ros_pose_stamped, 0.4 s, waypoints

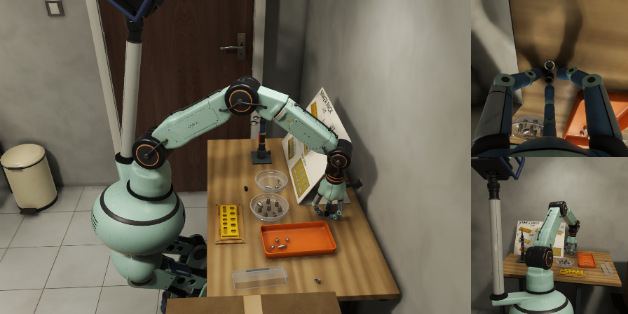R 477 -320 18, 0 7 -100, -67 -74 -5, 28, tips 0 -23 146, 19 11 146, -19 11 146. Base. Camera -214 -1216 987, 30 77 -56, 93 -36 0
pose: {position: {x: 0.4774, y: -0.3204, z: 0.0180}, orientation: {x: -0.932, y: 0.360, z: 0.011, w: 0.033}}
gripper: {position: 0.0281}
thumb: {thumb_x: 0.0000, thumb_y: -0.0225, thumb_z: 0.1465}
index: {index_x: 0.0191, index_y: 0.0107, index_z: 0.1462}
middle: {middle_x: -0.0188, middle_y: 0.0110, middle_z: 0.1462}
base: {forward: 0.0000, left: 0.0000, turn_left: 0.000}

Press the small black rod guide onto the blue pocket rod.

pose: {position: {x: 0.4765, y: -0.3201, z: 0.0141}, orientation: {x: -0.933, y: 0.359, z: 0.010, w: 0.033}}
gripper: {position: 0.0185}
thumb: {thumb_x: 0.0000, thumb_y: -0.0166, thumb_z: 0.1465}
index: {index_x: 0.0151, index_y: 0.0087, index_z: 0.1462}
middle: {middle_x: -0.0144, middle_y: 0.0088, middle_z: 0.1463}
base: {forward: -0.0001, left: 0.0000, turn_left: 0.000}
